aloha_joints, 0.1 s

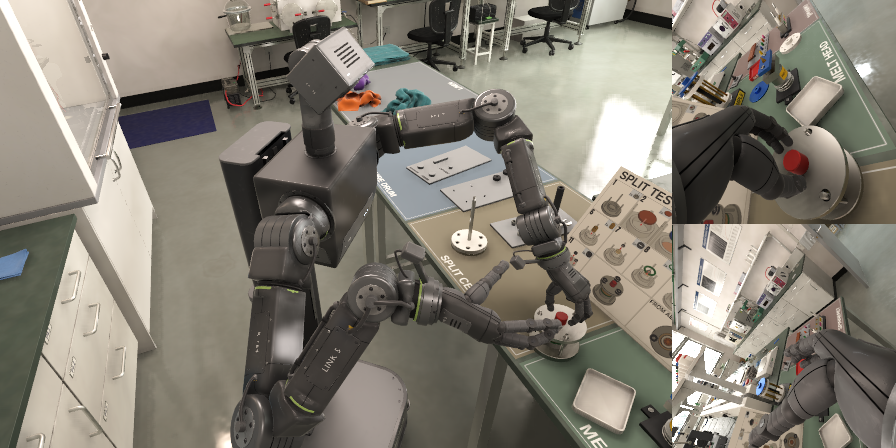R joints 15 53 19 142 48 -67 132, 476 -273 408, 69 73 5, 71 -65 -27, 81, tips 13 -10 103, 18 89 104, 3 90 105, -11 90 102, -24 88 86. L joints 104 21 -123 93 64 -38 65, 579 14 101, 0 0 -100, -89 45 0, 35, tips 13 -16 105, 20 -63 105, 5 -63 105, -8 -34 55, -18 -32 50. Torso joints 745. Base. Camera 434 -729 852, -36 72 -60, 92 39 -8
[1.810, 0.360, -2.146, 1.628, 1.119, -0.659, 1.136, 0.43, 0.013, -0.016, 0.105, 0.020, -0.063, 0.105, 0.005, -0.063, 0.105, -0.008, -0.034, 0.055, -0.018, -0.032, 0.050, 0.265, 0.933, 0.334, 2.472, 0.842, -1.169, 2.296, 1.00, 0.013, -0.010, 0.103, 0.018, 0.089, 0.104, 0.003, 0.090, 0.105, -0.011, 0.090, 0.102, -0.024, 0.088, 0.086, 0.745, 0.000, 0.000, 0.000]

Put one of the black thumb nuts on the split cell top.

[1.847, 0.372, -2.132, 1.643, 1.172, -0.677, 1.098, 0.43, 0.013, -0.016, 0.105, 0.020, -0.063, 0.105, 0.005, -0.063, 0.105, -0.008, -0.034, 0.055, -0.018, -0.033, 0.050, 0.265, 0.933, 0.334, 2.472, 0.843, -1.169, 2.296, 1.00, 0.013, -0.010, 0.103, 0.018, 0.089, 0.104, 0.003, 0.090, 0.105, -0.011, 0.090, 0.102, -0.024, 0.088, 0.086, 0.745, 0.000, 0.000, 0.000]
